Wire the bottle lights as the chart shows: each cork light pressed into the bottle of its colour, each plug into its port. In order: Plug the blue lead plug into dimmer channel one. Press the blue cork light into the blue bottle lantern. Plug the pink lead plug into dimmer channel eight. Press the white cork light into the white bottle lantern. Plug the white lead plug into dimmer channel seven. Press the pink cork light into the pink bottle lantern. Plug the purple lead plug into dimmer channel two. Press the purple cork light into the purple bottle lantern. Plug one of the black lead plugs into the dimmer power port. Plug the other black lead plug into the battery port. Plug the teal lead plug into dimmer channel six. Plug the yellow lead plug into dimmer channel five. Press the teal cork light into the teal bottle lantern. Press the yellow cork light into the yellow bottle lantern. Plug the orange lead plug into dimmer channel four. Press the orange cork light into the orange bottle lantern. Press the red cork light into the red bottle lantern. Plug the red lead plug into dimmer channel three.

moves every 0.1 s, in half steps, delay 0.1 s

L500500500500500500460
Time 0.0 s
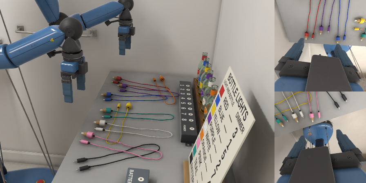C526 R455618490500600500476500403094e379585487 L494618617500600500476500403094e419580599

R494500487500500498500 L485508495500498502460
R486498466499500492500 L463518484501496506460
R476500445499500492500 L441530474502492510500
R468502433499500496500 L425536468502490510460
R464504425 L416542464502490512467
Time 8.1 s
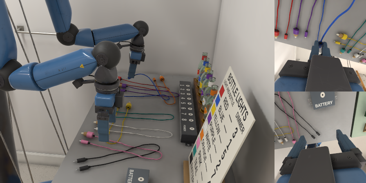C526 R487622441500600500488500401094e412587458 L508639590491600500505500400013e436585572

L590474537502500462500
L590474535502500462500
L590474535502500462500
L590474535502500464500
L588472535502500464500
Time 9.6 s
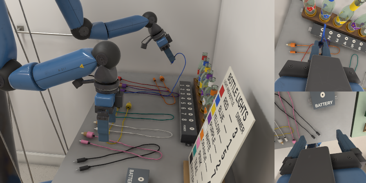C526 R487622441500600500488500401094e412587458 L554624608554584502505500400013e448581579

hold
hold
hold
hold
R500504500 L500504500
R500518500e500518500 L500518500e500518500
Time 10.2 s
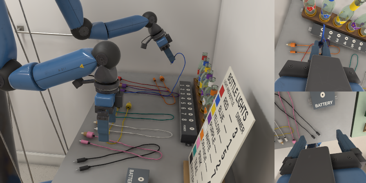C526 R487623441500600500488500401094e412587458 L554625608554584502505500400013e448581579

R498534500e500536500 L500532500e500536500
R498540500e500544500 L500540500e498544500
R500534500e502538500 L500534500e500538500
R500522500e502524500 L500522500e500526500
R500506500
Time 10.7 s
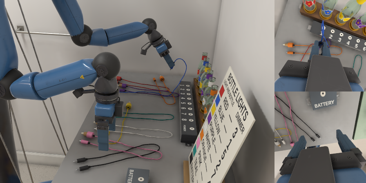C526 R487632441500600500488500401094e412596458 L554634608554584502505500400013e448590579

hold
hold
hold
hold
L528510498502500494500
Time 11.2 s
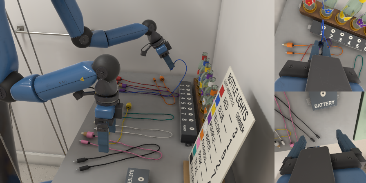C526 R487632441500600500488500401094e412596458 L554634609554584502505500400013e448590579

L558518495501498488500
L574522494501498486500
L578524494501500484500
L568520494501500486500
L550512495501500490500
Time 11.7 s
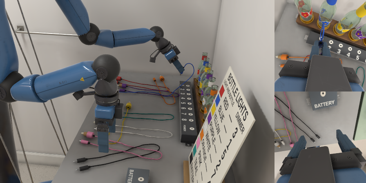C526 R487632441500600500488500401094e412596458 L571639607563577504505500400013e459585581

L526504499
L506500500500500498500
hold
hold
L500510500500500492500
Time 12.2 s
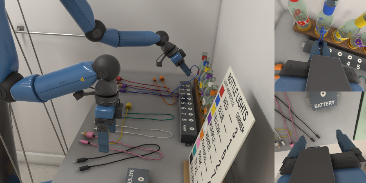C526 R487632441500600500488500401094e412596458 L576641607566575504505500400013e462583581

L502522500501500482500
L500528498501500478500
L500528498501500476500
L498526498501500478500
L498522498501498482500
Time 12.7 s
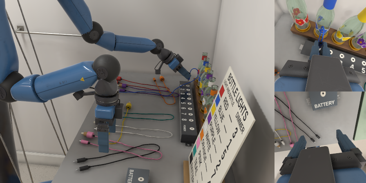C526 R487632441500600500488500401094e412596458 L576647606578563504505500400013e458586581

L500520500501498490500
L500520500
L500516500
L498512500
L498510500500500502500
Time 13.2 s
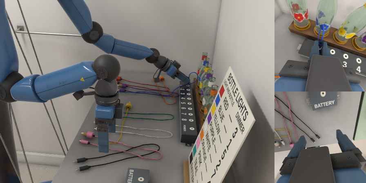C526 R487632441500600500488500401094e412596458 L576652606582557505506500400013e459585581

R500500500 L498512500
L498512500
hold
hold
L496516500500500504500
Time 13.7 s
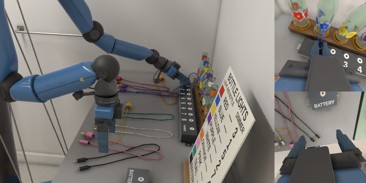C526 R487632441500600500488500401094e412596458 L576653606582557505506500400013e460585581

L496522500500500506500
L496528500
L496532500498500506500
L496530500
L496526500
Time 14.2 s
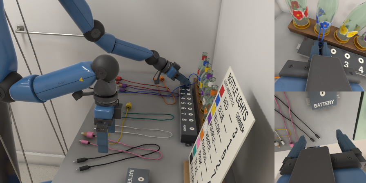C526 R486632441501600501488501401094e412596458 L576654606582557505506500400013e461584582

L498514500498500504500
L500504500500500502500
L502500500500500500500
hold
L500500502500500500500
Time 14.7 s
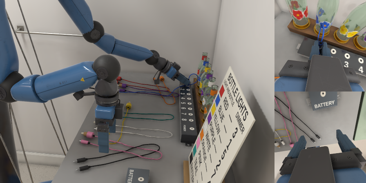C526 R487632441500600500488500401094e412596458 L576654606582557505506500400013e460585581

hold
L500500502
L500492500
L500482502
L500474502500504500500
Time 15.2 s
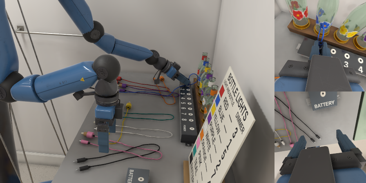C526 R487632441500600500488500401094e412596458 L576654606582558505506500400013e459585581

L498468502500508498500
L499482510500514500500
L501496520500518500500
L503510520500518500500
L503520510500516500500
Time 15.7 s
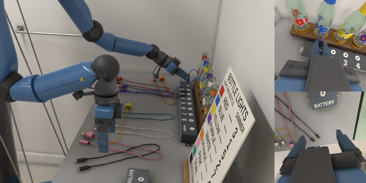C526 R487632441500600500488500401094e412596458 L576649609582557496495500400013e461583585

L499512490500510500500
L494502472
L492498456
L494496454
L496500472
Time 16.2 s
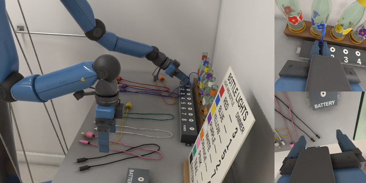C526 R487632441500600500488500401094e412596458 L576651603581558491489500401013e459585583

hold
L503500512
L503498522
L501498524
L501498522
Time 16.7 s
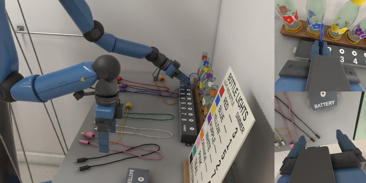C526 R487632441500600500488500401094e412596458 L576651604581557491489500401013e460584584

L501496514
hold
hold
L500500500
hold
L500502500
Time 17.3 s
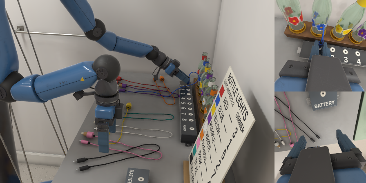C526 R487632441500600500488500401094e412596458 L576651606581557491489500401013e461583585

L500504500
L500508500
L498510500
L498512500500500502500
L498512500
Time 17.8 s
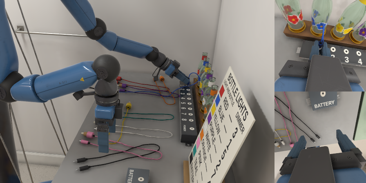C526 R487632441500600500488500401094e412596458 L576653606581557491488500401013e462582586

L498512500
hold
hold
hold
L496516500500500504500
L496522498500500506500
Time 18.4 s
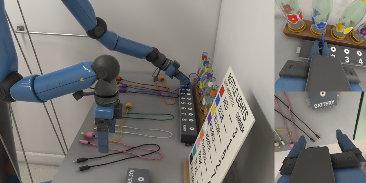C526 R487632441500600500488500401094e412596458 L576653606581557490488500401013e463582586

L496528498
L496532498500500506500
L496528498
L496522500
L498510500500500504500
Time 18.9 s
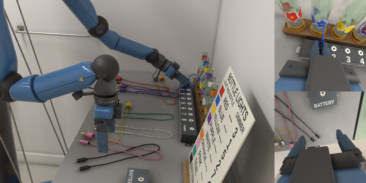C526 R486632441500600500488501401094e412596458 L576654606582557491488500401013e465580587

L500500502500500500500
L502496502
hold
hold
hold
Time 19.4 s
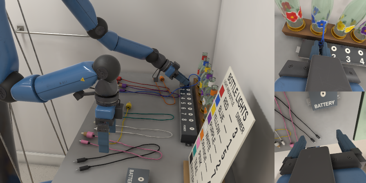C526 R487632441500600500488500401094e412596458 L576654606581558490488500401013e464581586

L500500500500500500500
hold
hold
hold
L500500500500500500533
hold
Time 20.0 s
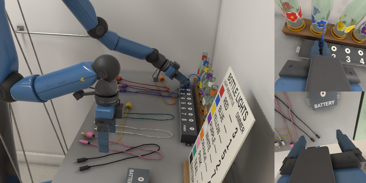C526 R487632441500600500488500401094e412596458 L576654606581558490488500401013e464581586

hold
hold
hold
hold
L498498500
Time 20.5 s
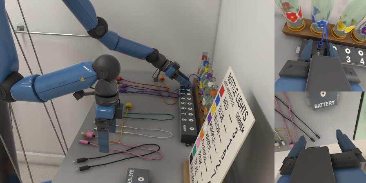C526 R487632441500600500488500401094e412596458 L576654606581558490488500401046e464581586

L484488503
L466474506
L444462507500500504500
L428454508500500508500
L416454509503500516500
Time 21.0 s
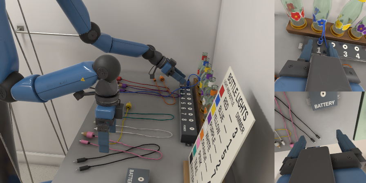C526 R487632441500600500488500401094e412596458 L567648608580560491488500401046e448590581

L408454507503500526500
L400464505502496536500
L394480498502492544500
L393496490505490550500
L397510484503488554500
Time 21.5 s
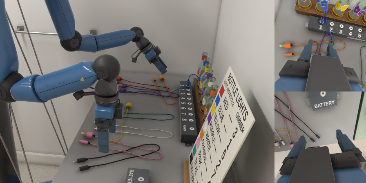C526 R487632441500600500488500401094e412596458 L540639608558581496492500400046e433595575

L399520477501486554500
L399526475499484554500
L398530473497484554500
L396534474497484554500
L400534473495486552500
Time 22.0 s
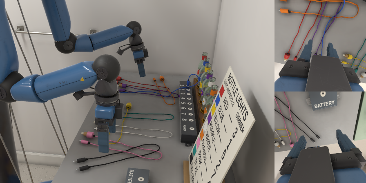C526 R487632441500600500488500401094e412596458 L511645603512599501507500400046e430595572

L413532475493488548500
L429526480494490540500
L447518485496492528500
L467512490497496518500
hold
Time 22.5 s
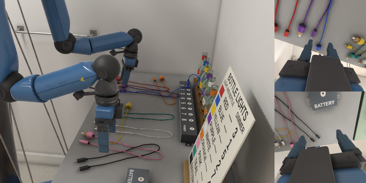C526 R487632441500600500488500401094e412596458 L491652597476597496517500402046e430595572

hold
hold
L484512497498500506500
L466524494497498512500
L451534491495498516500
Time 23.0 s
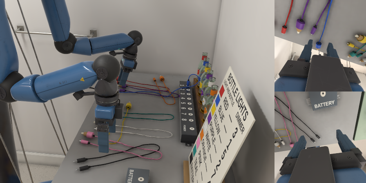C526 R487632441500600500488500401094e412596458 L488654597471596495518500402046e430596572

L449542491497500518500
L460544492497500514500
L472540496499500510500
L486530497
L496518498500500502500
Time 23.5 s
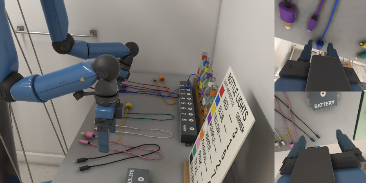C526 R487632441500600500488500401094e412596458 L478665595459591493518500402046e428596572

L498508500
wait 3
L500502500500500500460
L500502500500500500460
L500502500500500500460
hold
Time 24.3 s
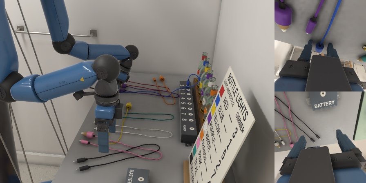C526 R487632441500600500488500401094e412596458 L478667595459591492518500402046e429596572

hold
L498502500500500500467
hold
hold
hold
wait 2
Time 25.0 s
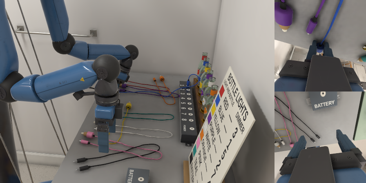C526 R487632441500600500488500401094e412596458 L478667595459591492518500402023e429596572

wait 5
L508474500500504496500
L518444501501506490500
L524428503503508480500
L528424504504508472500
L534420506504508466500
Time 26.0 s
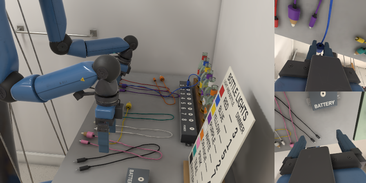C526 R487632441500600500488500401094e412596458 L483652595472596496513500401023e424596570

L544418506504508466500
L562420507504508468500
L579424510502508470500
L591434511501504476500
L597446513501502484500
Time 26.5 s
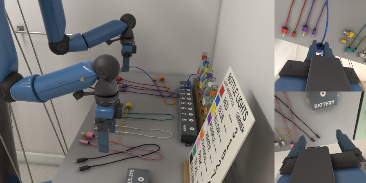C526 R487632441500600500488500401094e412596458 L501632598501600500506500400023e429596571

L601456513499502490500
L603460512500500492500
L605462512501500484500
L605460510503500474500
L607458512502500468500
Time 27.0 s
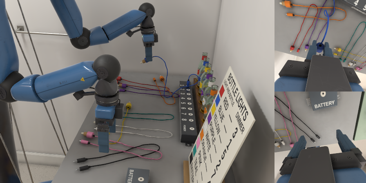C526 R487632441500600500488500401094e412596458 L530620601515599501506500400023e450590578

L607458512502500468500
L607460512502500468500
L607460512502500468500
L609460514502500468500
L609462512502500468500
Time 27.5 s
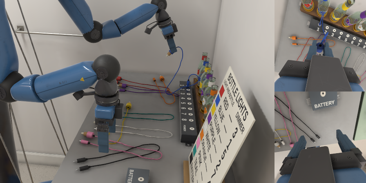C526 R487632441500600500488500401094e412596458 L560609604542591502505500400023e463583581

L609468510502500468500
L609478510502500470500
L603492510501500474500
L591506509501498478500
L570512506501498484500
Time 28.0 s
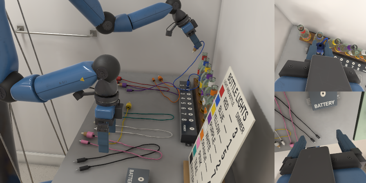C526 R487632441500600500488500401094e412596458 L589605607563577503506500400023e476573584

L550510503501500490500
L526506503502500494500
hold
hold
hold
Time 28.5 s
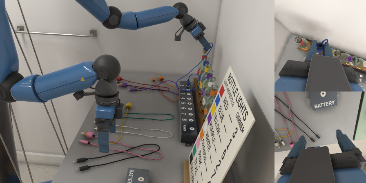C526 R487632441500600500488500401094e412596458 L596607607567574504506500400023e479569584

hold
hold
hold
hold
hold
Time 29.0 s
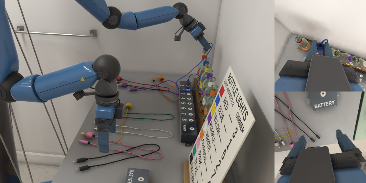C526 R487632441500600500488500401094e412596458 L596607607567574504506500400023e479569584

hold
hold
L502500500499500490500
L504502500501500478500
L504502502502500472500
L504502502502500470500
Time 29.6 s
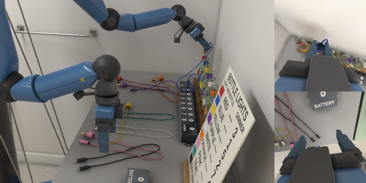C526 R487632441500600500488500401094e412596458 L596608607574567504506500400023e475574583

L504502500502500470500
L504502500502500470500
L504500502500500472500
L502502502501500476500
L500508500501500486500
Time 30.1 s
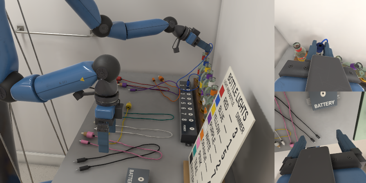C526 R487632441500600500488500401094e412596458 L598608607590544505506500400023e468579582

L498514500
L500514500
L500514500
L500512500
L498514500500500502500
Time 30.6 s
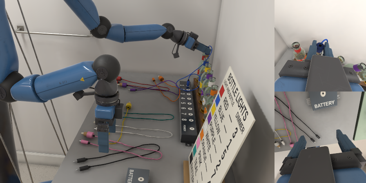C526 R487632441500600500488500401094e412596458 L598612607591541505506500400023e468580582

L498516500
L498518500
hold
hold
hold
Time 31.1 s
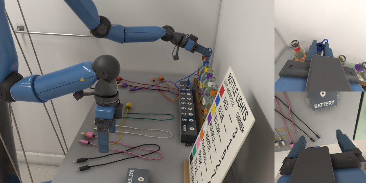C526 R487632441500600500488500401094e412596458 L598614607591541505506500400023e468579582

L498506500
L498508500
L498514500500500504500
L496524500
L496532500498500506500
L496538500
